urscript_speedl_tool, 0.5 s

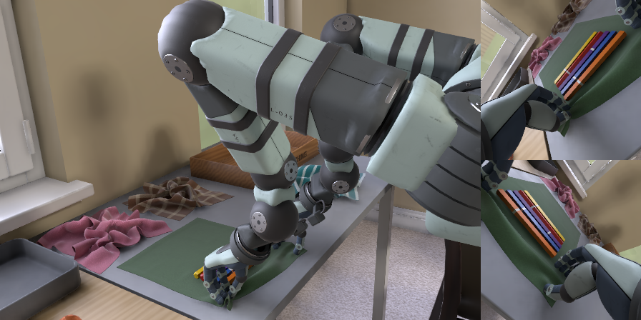R 71 469 808, -4 100 3, -82 -5 57, 33, tips 12 15 104, 18 59 105, 4 61 105, -10 59 102. L -39 470 659, -2 100 1, 82 2 -57, 0, tips 14 -37 102, 20 -47 105, 4 -44 103, -10 -42 102. Base. Camera 1223, -1 33 94, 100 4 0

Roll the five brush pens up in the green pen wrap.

speedl(in_tool([0.001, 0.006, 0.000, 0.00, 0.00, 0.00]), a=5) # right
rq_move(188) # right
set_thumb([0.001, 0.003, 0.000]) # right
set_index([0.000, -0.006, 0.000]) # right
set_middle([0.000, -0.007, 0.000]) # right
set_ring([0.000, -0.008, 0.000]) # right
speedl(in_tool([0.000, 0.000, 0.000, 0.00, 0.00, 0.00]), a=5) # left
rq_move(255) # left
set_thumb([0.000, 0.000, 0.000]) # left
set_index([0.000, 0.000, 0.000]) # left
set_middle([0.000, 0.000, 0.000]) # left
set_ring([0.000, 0.000, 0.000]) # left
set_base([0.000, 0.000, 0.000])
